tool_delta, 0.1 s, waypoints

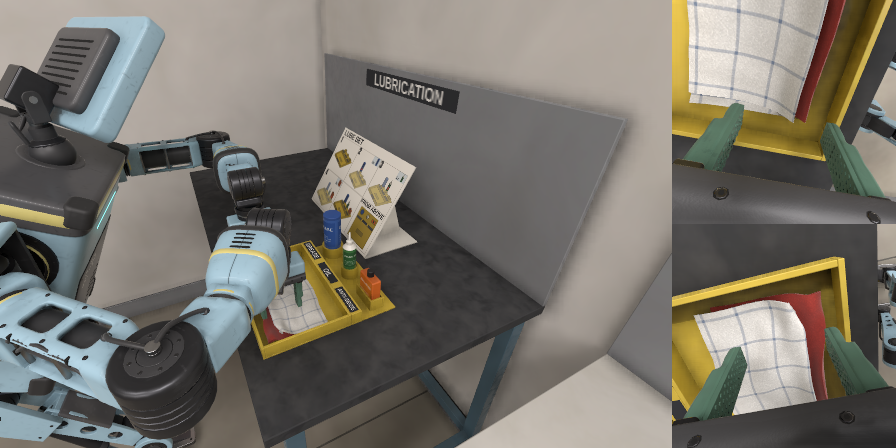R -129 549 532, 1 100 0, -90 1 -43, 69. L -219 547 718, -1 100 0, -90 0 -43, 68. Base. Camera 629, -1 53 84, 100 1 0

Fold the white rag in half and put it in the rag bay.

R500503472500500500501 L500504472500499500501 B500501500
